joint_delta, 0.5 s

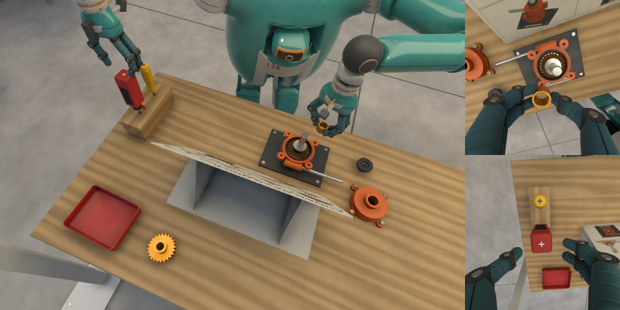R joints 104 131 -72 120 116 -96 -50, 282 -477 258, 4 2 -100, 42 91 4, 62, tips 0 -40 145, 12 40 147, -12 39 147. L joints 107 49 -70 112 -81 92 -49, 410 55 157, 0 1 -100, -71 -71 0, 19, tips 0 19 145, 12 -17 146, -12 -17 146. Torso joints 443. Base. Camera 821 -228 727, -50 5 -87, 4 100 3

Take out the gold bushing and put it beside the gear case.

R497498496501498503501501t500499500i500500500m500501500 L383646468609421430435486t500491496i500508497m500508497 T502 B500500500
